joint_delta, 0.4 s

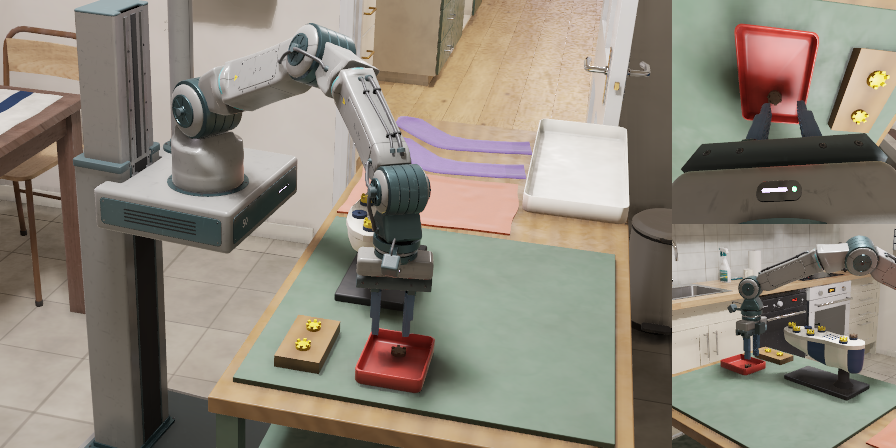R joints 26 58 -27 60 25 66 -158, 582 -418 943, 0 -1 -100, -96 -29 0, 35. Torso joints 548. Base. Camera 940 -1707 1712, -30 86 -41, 94 35 4

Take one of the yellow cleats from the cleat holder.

R491399454710524421492500 T501 B500500500
